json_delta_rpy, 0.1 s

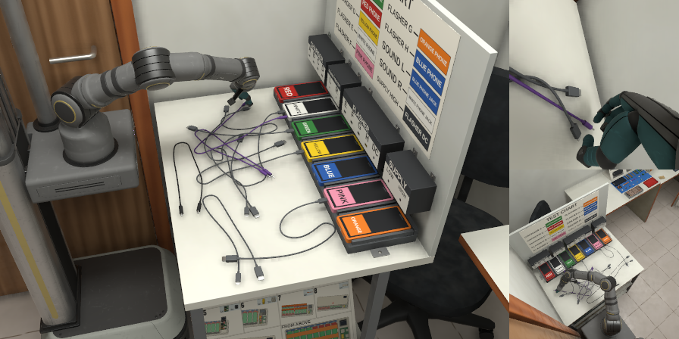R 528 156 832, 35 13 -93, -34 94 0, 12, tips 14 22 90, 14 57 91, 5 36 63. Base. Camera 255 -1233 1760, 16 74 -65, 97 -22 -1

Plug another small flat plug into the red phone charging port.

{"arm": {"position": {"x": 0.3, "y": -0.5, "z": -6.7}, "grip": 0.16}}
